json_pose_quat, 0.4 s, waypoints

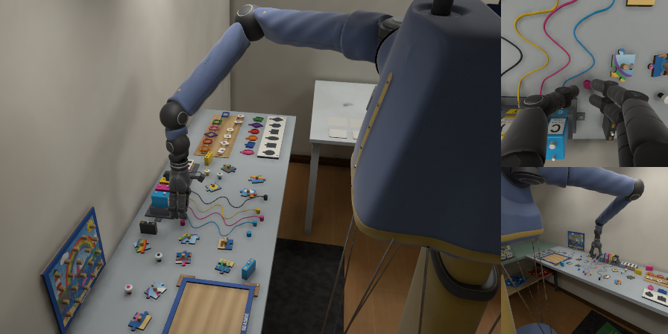R 706 -211 855, 0 5 -100, -1 100 5, 18, tips 0 -21 177, 15 20 178, -15 19 178. Base. Camera 264 1013 1842, 14 -84 -53, -99 -17 1
{"arm": {"position": [0.706, -0.211, 0.855], "rotation": [0.001, 0.007, -1.000, -0.025], "gripper": 0.018, "thumb": [0.000, -0.021, 0.177], "index": [0.015, 0.020, 0.178], "middle": [-0.015, 0.019, 0.178]}, "base": [0.000, 0.000, 0.000]}

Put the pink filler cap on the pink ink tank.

{"arm": {"position": [0.705, -0.210, 0.848], "rotation": [0.000, 0.009, -1.000, -0.024]}, "base": [0.000, 0.000, 0.001]}
